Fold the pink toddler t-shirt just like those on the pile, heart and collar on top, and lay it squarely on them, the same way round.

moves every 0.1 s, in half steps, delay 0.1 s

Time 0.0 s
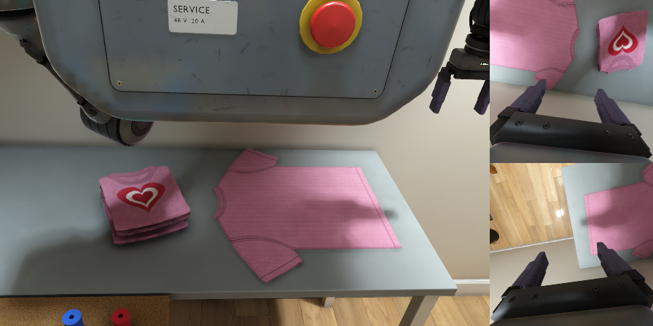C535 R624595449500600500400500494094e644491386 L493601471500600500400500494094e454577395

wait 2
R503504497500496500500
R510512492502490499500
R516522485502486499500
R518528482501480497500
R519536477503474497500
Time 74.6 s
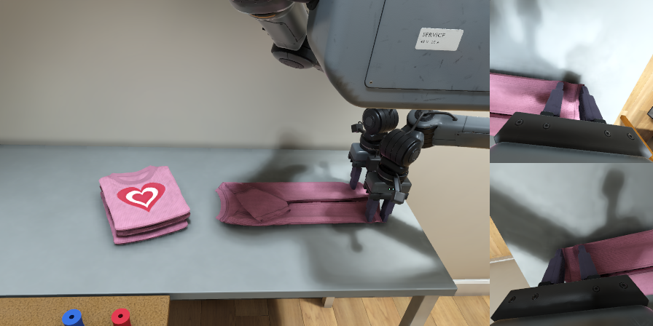C535 R595671441499600500400499494028e667589413 L593671474499600500600501506031e532564456

R490504497 L488504498
R492504497498500501495 L490506497499500503490
R490506497 L489506500498500501494
R493506499498500501494 L489504500500500500490
R492504497 L488506498
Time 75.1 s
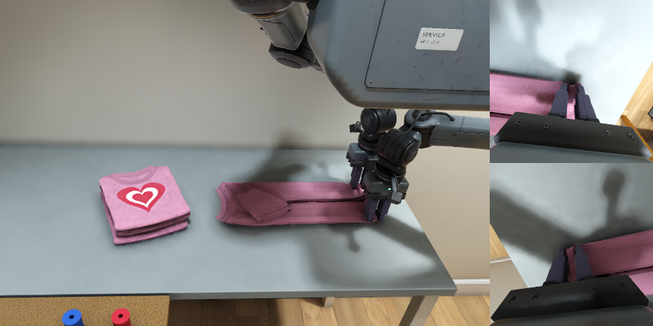C535 R594671441499600500400499494014e665590413 L591671474499600500600501506012e530564457

R492504497501500502495 L491506499501500502497
R492504497 L493504499
R495504498500500500495 L493504499501500502495
R495504498498500501495 L493506499501500502495
hold
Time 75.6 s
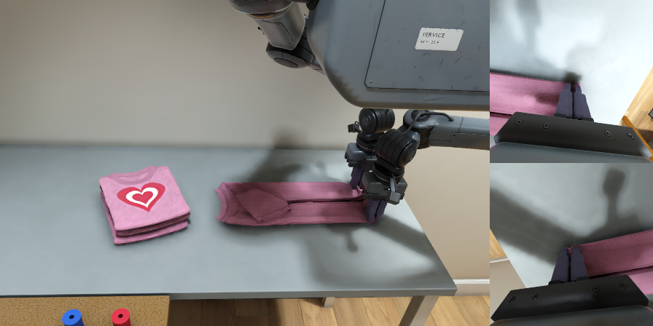C535 R593671441498600501400499494008e665590413 L590671474498600500600502506007e530564457

L497506499500500500500
hold
R497506499
hold
L496504500
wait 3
Re492510469
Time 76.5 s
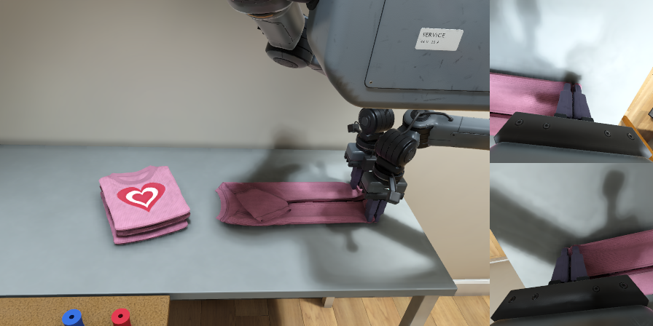C535 R593671441498600500400498494008e665590413 L590671474499600500600501506007e529564457

R497504497e481518438
Re478518429
Re476512430
Re475508434
Re479506442
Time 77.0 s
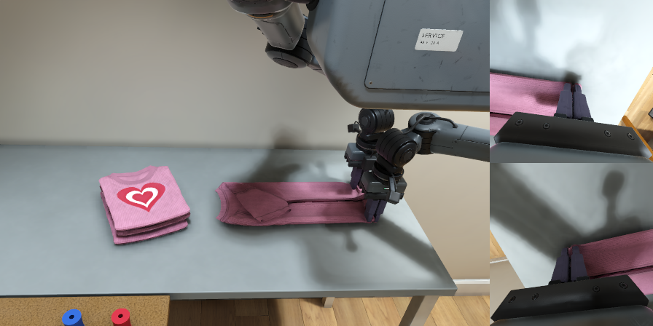C535 R592671441498600500400498494008e658594395 L590671474499600500600501506007e529564457

Re480502446
R499504498e484500450
Re487498458
Re489498463
Re491496467
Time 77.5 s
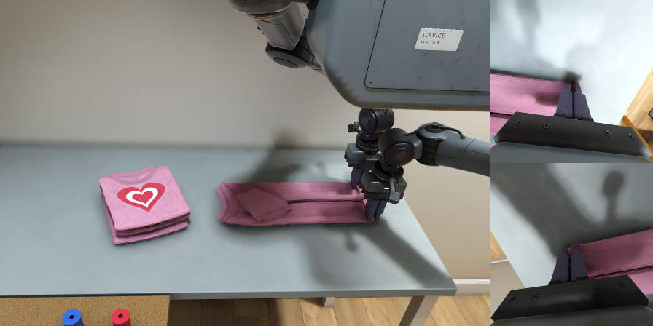C535 R592671441498600500400498494008e653595381 L590671474499600500600501506007e529564457

Re492496469
Re491496473
Re493496477
Re492496480
R497500497e491498484 L496500500
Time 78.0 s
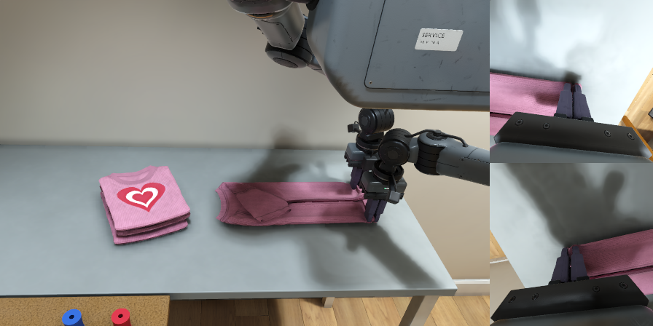C535 R592671441498600500400498494008e649594374 L590671474499600500600501506007e529564457

R492488497e497500493 L491486499
R488474498499500498500 L487474499
R485466500 L485468500
R483466500 L485468500499500498500
R485466500 L485468500
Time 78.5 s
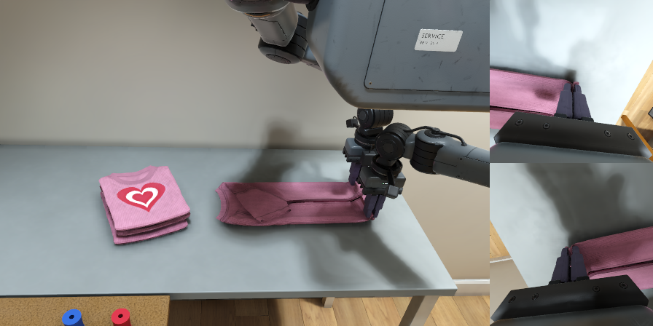C535 R590665441499600500400499493008e648594373 L587665473499600500600501506006e522562461

R482466499501500497500 L483466500501498497500
R482468499500500496500 L483466500
R480468499e505504522 L482468499499500498500
R480468498499500498500e502504521 L482468499498500496500
R480468498500500496500e498506522 L480470498500500496500
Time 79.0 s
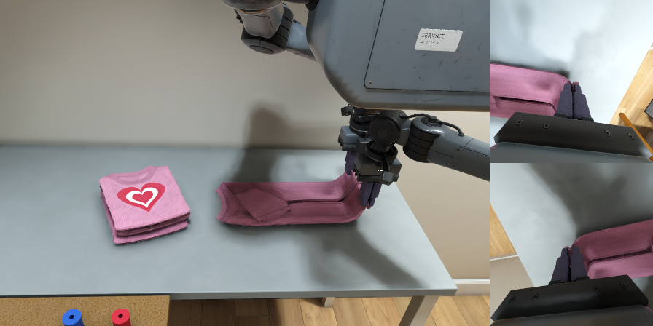C535 R585655441501600500400501494008e649595378 L582656473501600500600499507006e513559465

R478470498500500496500e492508523 L478470498
R476470499e490508523 L478470498501500497500
R475472497498502496500e487508522 L480472498500500496500e467476515
R475474497500500496500e485508526 L475474497498500496500e466468518
R474476500500500496500 L473474498500500496500e461476511
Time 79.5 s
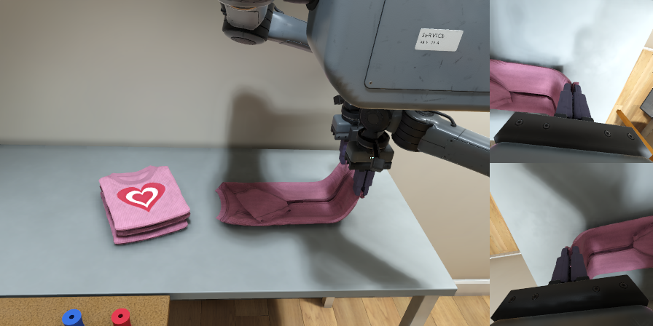C535 R578646440505600500400505494008e646597384 L575647472505600501600495507006e503554468

R473478498500500494500 L475476497500500494500
R470478495501500491500 L471480497499500492500
R469480498501500491500 L469482498501500491500
R469482498499500492500 L469482498501500493500
R472486496500500494500 L473484498500500494500
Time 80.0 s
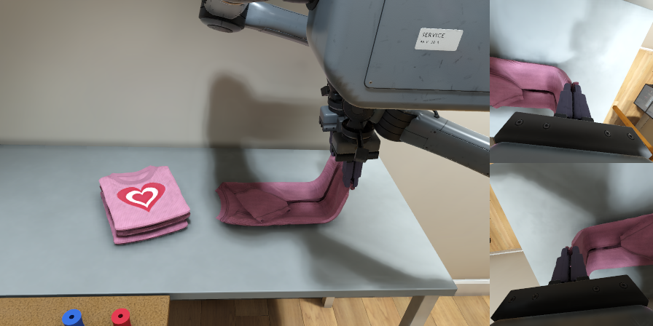C535 R570641439512599501401512494008e639599393 L568641472511599501599489507006e489551468

R485492500 L485492500
hold
hold
hold
hold
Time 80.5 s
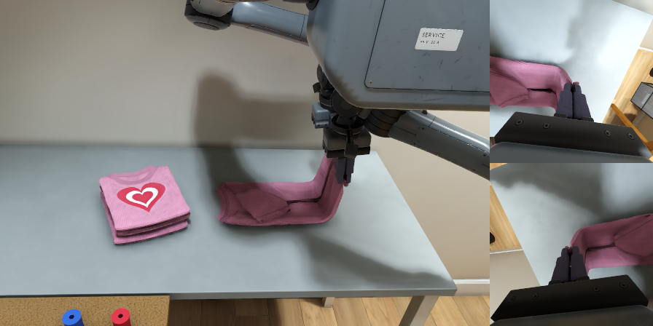C535 R568639439514599501401514494008e637600395 L566640472513599501599487507006e486551468

hold
B500502500
B500510500
B500524500
B500539500
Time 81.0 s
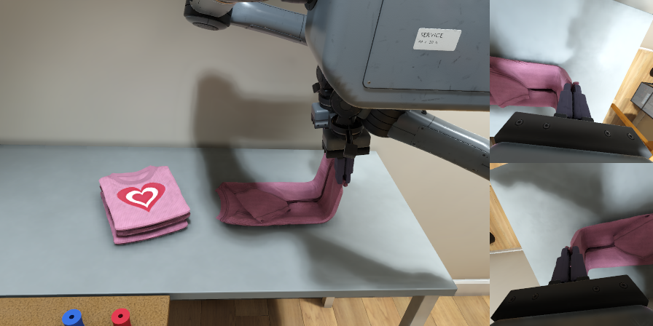C535 R564639439514599501401514494008e633600394 L562640471514599501599486507006e481551467

B500550500
B500556500
B500556499
B500553499
R502500499 B500545500
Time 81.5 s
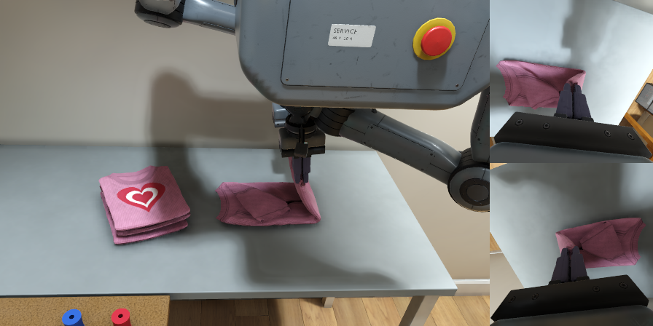C535 R533639437513599501401513494008e603600392 L531640469513599501599487507006e452551466

B500534500
B500520500
hold
hold
hold
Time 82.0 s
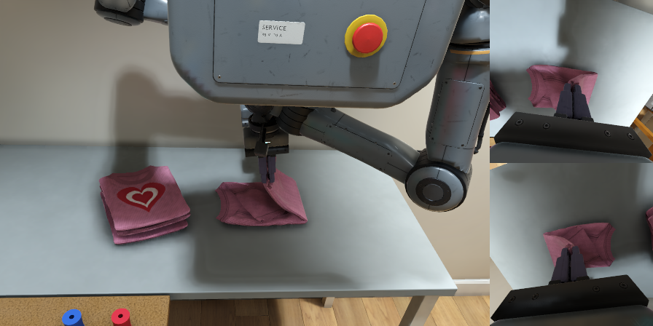C535 R523639436514599501401514494008e594600392 L521640469513599501599487507006e442551465

hold
hold
hold
hold
hold
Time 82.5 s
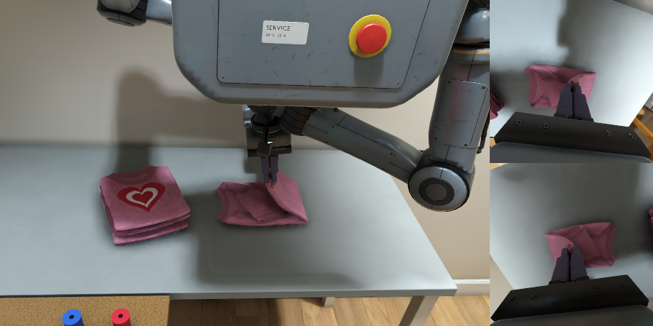C535 R524639436514599501401514494008e594600392 L522640469513599501599487507006e442551465

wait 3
R487508499501500497500 L487508499501500497500
R475516497500500494500 L474516495500500494500
R468518496500500494500 L467520494500500494500
R470518495500500494500 L471520497501500493500
R475522497501500493500 L474520495501500493500
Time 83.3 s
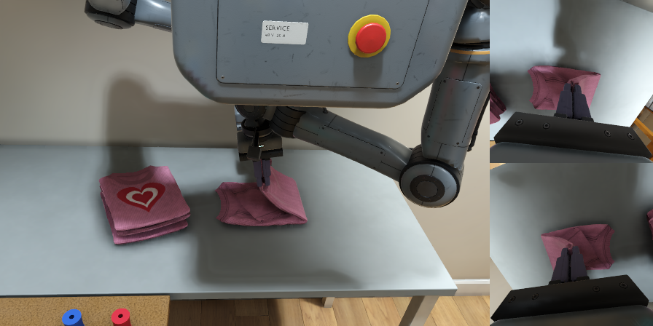C535 R518643436518598501402518494008e589601396 L516643468517599501598483507006e433552462

R474522495501500493500 L474522495501500493500
R477524496501500491500 L475524497500500489500
R477526496500500489500 L477526496501500487500
R477528496501500487500 L477528496501500487500
R479528496501500487500 L479528496501500487500
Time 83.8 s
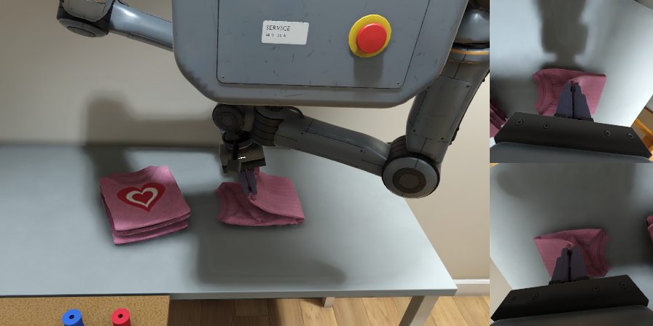C535 R512650435527596502404527494008e581601403 L510650467526596502596474506006e422555454

R483528496501500487500 L481528497501500487500
R486526497499500487500 L486526497500500485500
R488524498500500489500 L489524500501500487500
R489520500502500488500 L491522499502500488500
R491518499502500488500 L494520500501500487500
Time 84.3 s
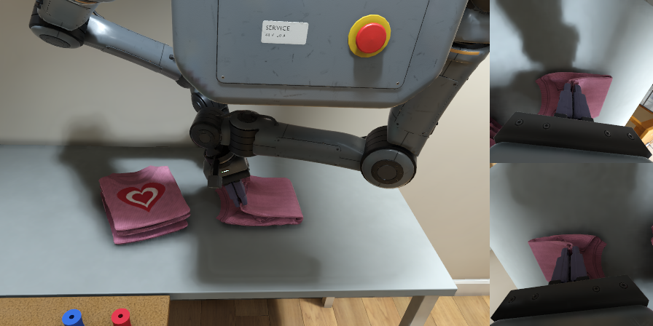C535 R507658434540592503408540494007e572599408 L505658466539592503592461506006e414558447

R493520499500500489500 L491518499501500487500
R494518500500500489500 L493516499502500488500
R496516500500500489500 L496516500500500489500
R497514499500500489500 L496516502500500489500
R497512499501500491500 L498512501502500488500
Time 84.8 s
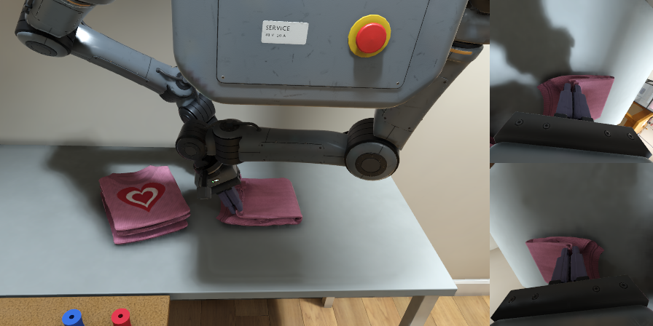C535 R506662434549587503413549494007e565598411 L504662466549587503587451506006e410561442

R498506501501500493500 L499508498
hold
hold
hold
hold
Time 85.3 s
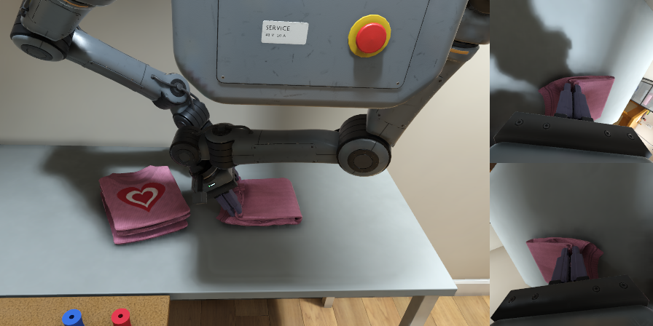C535 R506663434552586503415552495007e563597411 L504663466551586503586449505006e410561441

hold
hold
R502498499500500504511 L503496501499500503512
R506496500499498507521 L505494502500498504522
R509494501499498507500 L509494501500498506500
R507494501500500506524 L506494500499500507531
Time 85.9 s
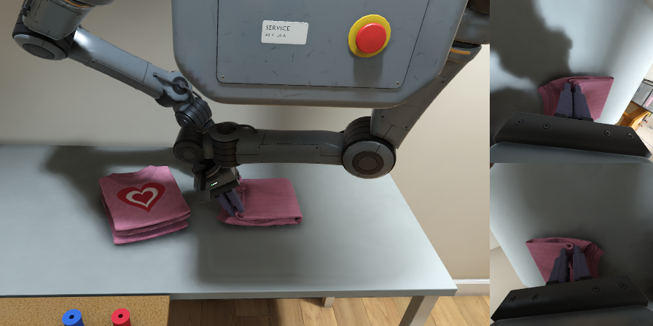C535 R507662434548588503413548493027e567598410 L504663466548587504587452506010e411561442

R504494500500502506500 L507494501499502507500
R504496500500500506508 L504496500499500507521
R504496500499500507500 L504496500500500506500
R502496499499500507500 L502496499500500506500
R496498500499500509500 L496496500499500509500
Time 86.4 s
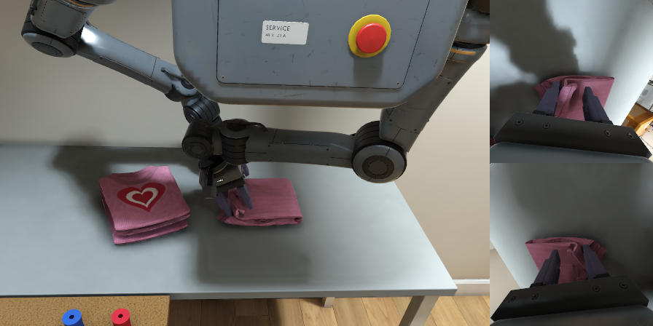C535 R508661434542591503410542494045e571599409 L506661466543590503590457506045e413561445

R487498501500500511500 L487498499499500513500
R483498500499500513500 L482500499499500513500
R480500499499500513500 L482500499499500513500
R481500497499500513500 L484500498499500513500
R482498499499500513500 L484498498499500513500
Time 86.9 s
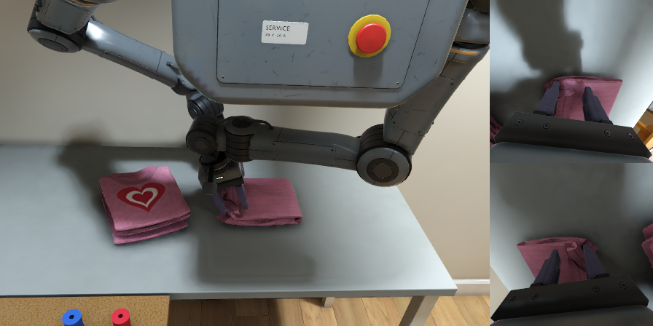C535 R503661434531595502405531493045e573600407 L501661466531595502595469506045e415559448

R482500499499500513500 L482500499499500513500
R482500499500500511500 L480500499499500513500
R482500499500500511500 L480500499499500513500e510490515
R482498499499500513500 L482498499498500512500
R484498498499500513500 L484498498498500512500
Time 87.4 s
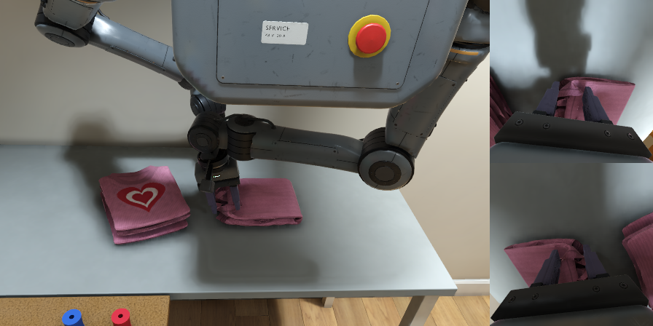C535 R498660433518598501402518493045e573600404 L496660466519598501598481507045e418557451

R482500499499500513500 L482500499499500513500
R483500500499500513500 L480500499499500513500
R483500500499500513500 L483500500499500513500
R488500498 L491500499
hold
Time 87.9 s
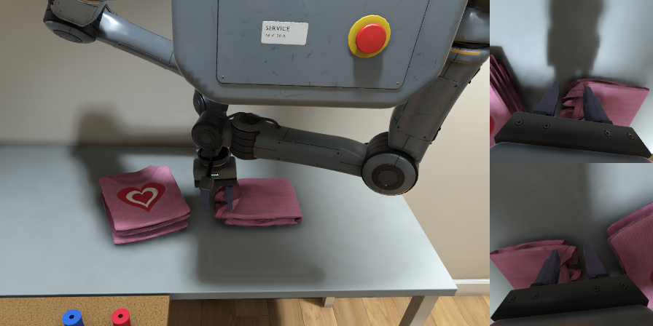C535 R494660433509600500401509493045e574600402 L492660466509600501599491507045e421556453

hold
hold
hold
hold
R507484501501500502500 L504484500500500504500
R513470501500500506500 L511470500499500507500
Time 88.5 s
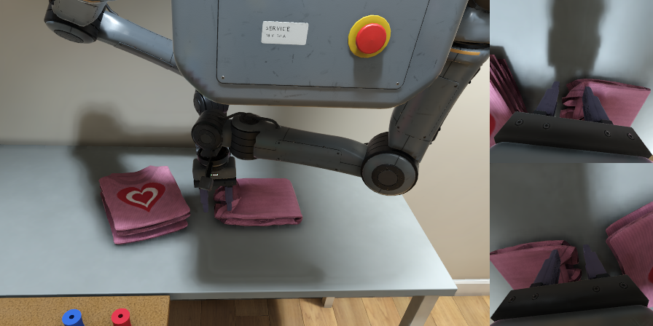C535 R494659433508600501401508493045e575600401 L492659465508600500599492507045e421556454

R520472502499502507500 L520470501500502506500
R522480502500502506500 L522480500499502507500
R527490502500500506500 L528490499499500507500
R536498503500500506500 L536498503500500506500
R546500501500500504500 L546500503500500506500
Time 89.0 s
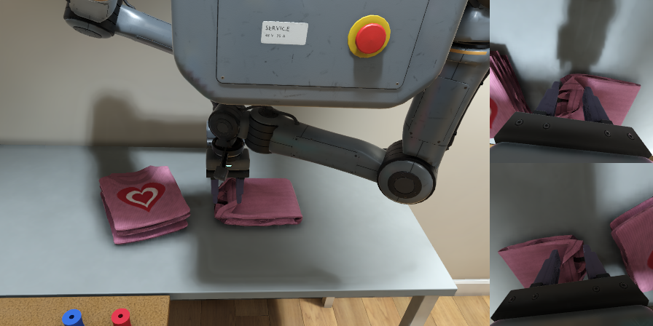C535 R503654434501600500400501494045e583601396 L500654466501600500600499506045e431556459

R553500502500500504500 L553500502499500507500
R558500504500500506500 L560500504499500507500
R564500504499500507500 L564500504500500506500e580502515
R566500503498500505500 L565500501500500506500e586488519
R564502504500500504500 L564502504500500506500e587484517
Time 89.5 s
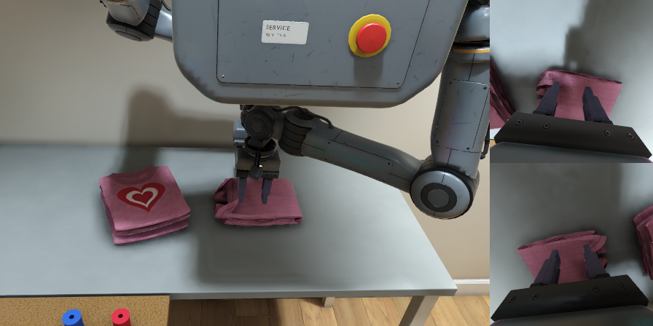C535 R518654435495600499400495494045e594599383 L516654466495600499600505506045e452556464

R562502505500500506500 L562500505500500504500e584486511
R560500504500500506500 L560500504498500505500e583480507
R550500501500500506500 L553500502500500506500e578484501
R543500504500500504500 L546500503500500506500
R538504502500500504500 L538504502500500504500
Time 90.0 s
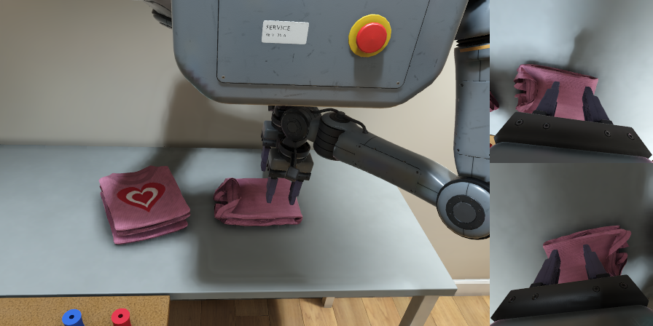C535 R533654436490599499401490494045e597594367 L531655468490599499599510506045e474552465

R533510502 L531508502
R529516501501500502500 L529516501501500502500
R525522503501500502500 L527522502500500504500
R522526502501500502500 L522526502
R520526501499500503500 L518526501501500502500
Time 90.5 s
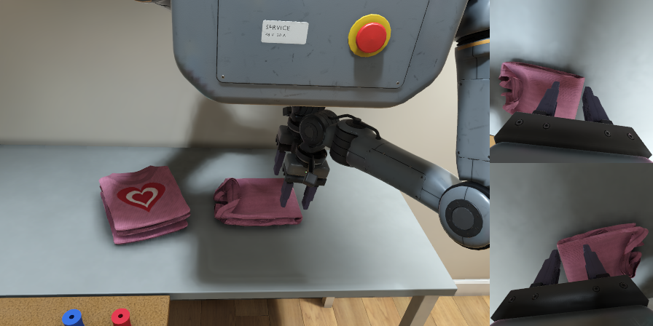C535 R541659436487599499401487494045e594591360 L539659468487599499599513506045e486555460

R511516500 L509516501501500502500e517514484
Le504510494
hold
hold
R501508502 L501508502
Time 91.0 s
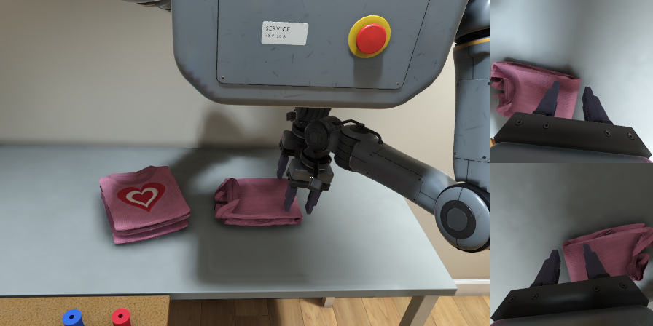C535 R543661436486599499401486494045e592591358 L540661468486599499599514506045e488557459

R501518502 L501518502
R499524503 L501522502
R499526503 L499524503
R499522503 L499524503
R498518501503500501500 L499520503502500499500
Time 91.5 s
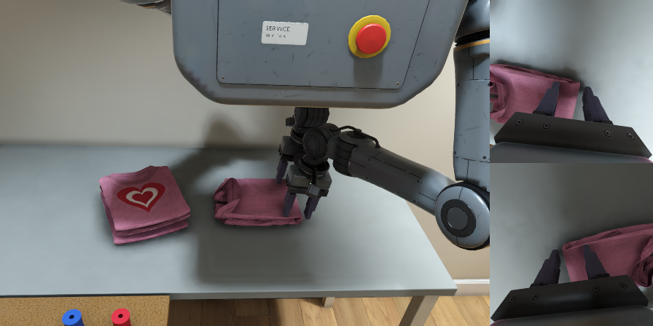C535 R543667437486599499401486494045e593592361 L540667469486599499599514506045e490559456

R500512500e515502511
Re507502508
hold
hold
hold
